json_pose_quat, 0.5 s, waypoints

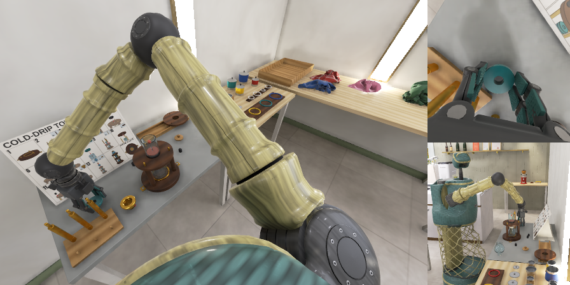R 675 112 43, 0 0 -100, 60 -80 0, 55. Camera 114 -53 670, 56 -47 -68, -64 -77 0
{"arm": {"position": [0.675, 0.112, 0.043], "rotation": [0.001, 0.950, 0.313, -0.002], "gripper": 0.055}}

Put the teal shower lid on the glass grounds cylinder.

{"arm": {"position": [0.663, -0.011, 0.207], "rotation": [0.003, 0.966, 0.260, -0.002], "gripper": 0.046}}
